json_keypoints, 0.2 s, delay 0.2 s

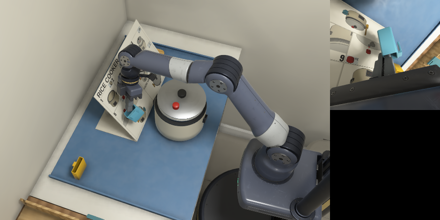R 645 -31 1053, 0 35 -94, -71 67 24, 2. Base. Camera 330 644 2199, 13 -52 -85, -97 -25 0
{"arm": {"points": [645.3, -72.4, 1165.6, 653.2, -38.3, 1050.4, 637.6, -23.6, 1055.7]}, "base": [0.0, 0.0, 0.000]}

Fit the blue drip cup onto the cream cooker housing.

{"arm": {"points": [612.1, -195.4, 1125.1, 634.4, -121.1, 1033.0, 615.1, -115.9, 1034.7]}}
